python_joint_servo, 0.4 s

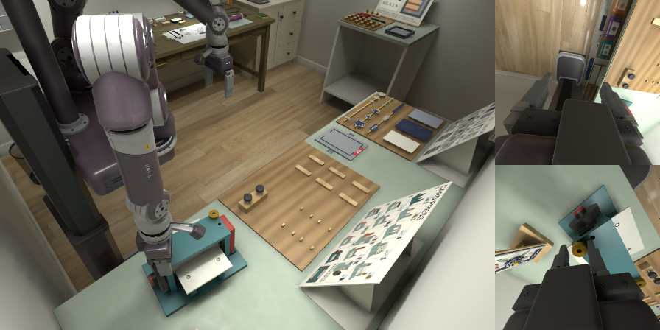R joints 121 12 48 117 -133 -1 -131, -62 -398 1006, -1 -3 -100, 58 81 -3, 37. L joints -33 13 43 73 0 52 33, 412 -42 1148, 0 0 -100, 0 -100 0, 94. Torso joints 874. Base. Camera -198 -769 1679, 53 49 -69, 71 -70 5
right.servo_j([2.106, 0.218, 0.845, 2.043, -2.330, -0.009, -2.293])
right.gripper.move(0.037)
left.servo_j([-0.578, 0.229, 0.742, 1.271, -0.001, 0.900, 0.578])
left.gripper.move(0.094)
torso.move(0.874)
base.move(0.000, 0.000, 0.000)

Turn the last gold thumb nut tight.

right.servo_j([2.107, 0.226, 0.834, 2.046, -2.343, -0.011, -2.307])
base.move(0.000, 0.000, 0.001)
